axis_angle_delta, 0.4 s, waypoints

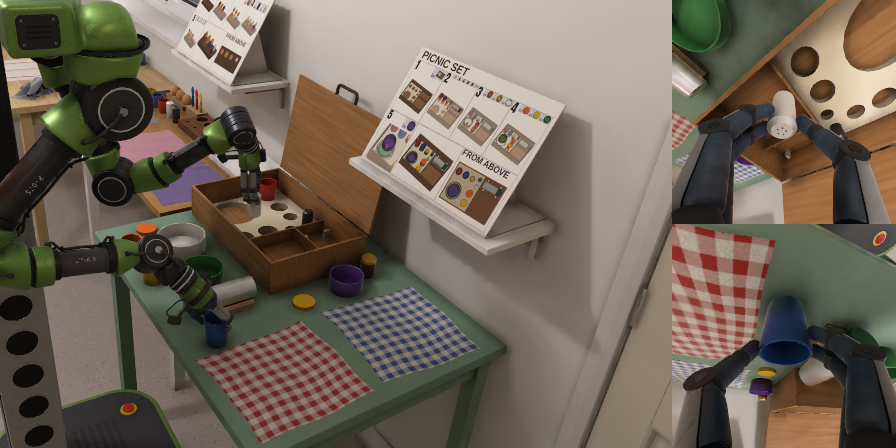R 264 -250 67, 43 15 -89, -44 90 -6, 49, tips 0 -33 145, 12 33 147, -12 34 147. L 513 62 183, 10 -9 -99, 64 77 -1, 23, tips 0 20 145, 12 -19 146, -12 -21 147. Base. Camera -219 -1369 1027, 50 71 -49, 84 -53 9

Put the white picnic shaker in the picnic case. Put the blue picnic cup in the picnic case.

right position: 0.0 0.0 0.0; gripper: 3.5; thumb: 0.0 1.1 -0.2; index: 0.0 -0.8 -0.2; middle: 0.0 -0.9 -0.1
left position: 10.4 3.2 -2.5; rotation: 0.02 -0.02 1.00 17.2; gripper: 0.8; thumb: 0.0 -1.1 -0.4; index: 0.0 0.8 -0.3; middle: 0.0 1.0 -0.3
base: 0.0 0.0 0.0
